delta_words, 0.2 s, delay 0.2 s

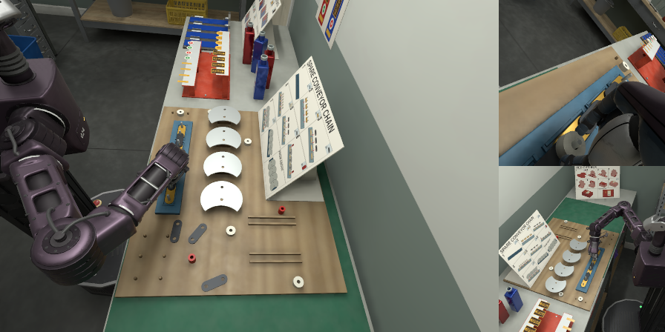R -170 655 472, 1 100 1, -30 -1 96, 13, tips 13 21 105, 13 57 105, 6 38 54, -8 35 48, -18 35 44. Base. Camera 1527, 8 78 61, 99 -11 0

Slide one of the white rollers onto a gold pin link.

R right 0 open 10t500493500i500507499m500499505r500498503l501498502 B500500500
